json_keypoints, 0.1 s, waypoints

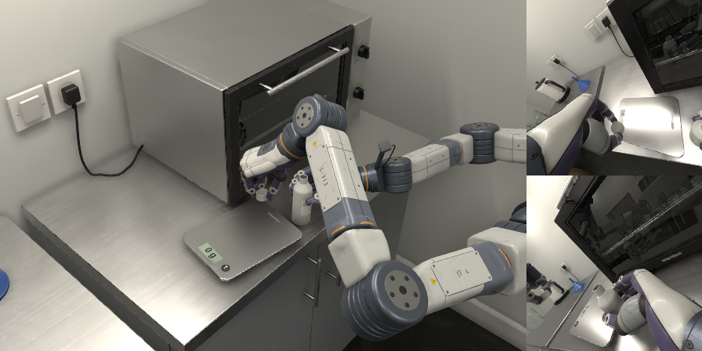R 507 338 75, -1 98 -20, 100 2 7, 33, tips 16 22 124, 22 70 125, 5 71 125, -12 69 122, -28 66 109. L 477 480 177, 0 0 -100, -81 -58 0, 7, tips 14 -32 123, 16 -63 125, 6 -45 63, -10 -43 56, -22 -42 51. Camera -187 1042 909, 60 -51 -62, -65 -76 0
{"right": {"points": [507.8, 220.0, 99.2, 480.4, 337.0, 73.4, 533.3, 338.1, 76.8], "thumb": [16.1, 22.4, 124.1], "index": [21.7, 70.2, 125.5], "middle": [4.6, 70.7, 125.0], "ring": [-12.2, 68.7, 121.6], "little": [-28.0, 66.5, 108.9]}, "left": {"points": [476.9, 480.5, 296.6, 465.9, 472.5, 176.7, 487.5, 488.1, 176.6], "thumb": [13.8, -32.2, 123.1], "index": [15.7, -63.3, 124.5], "middle": [6.3, -44.6, 62.8], "ring": [-10.2, -43.0, 56.0], "little": [-21.9, -42.0, 50.9]}}

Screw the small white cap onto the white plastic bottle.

{"right": {"points": [507.6, 220.1, 99.7, 487.5, 337.1, 73.9, 525.9, 337.9, 76.3], "thumb": [18.3, 65.3, 105.1], "index": [20.0, 45.1, 116.5], "middle": [4.9, 58.5, 121.0], "ring": [-11.6, 60.5, 119.3], "little": [-27.9, 67.1, 108.9]}, "left": {"points": [489.5, 421.9, 300.9, 483.1, 413.5, 181.0, 496.2, 428.7, 180.9], "thumb": [19.5, -62.1, 110.2], "index": [21.3, -33.3, 110.4], "middle": [6.2, -44.4, 63.1], "ring": [-9.7, -42.0, 55.8], "little": [-21.2, -41.2, 51.7]}}
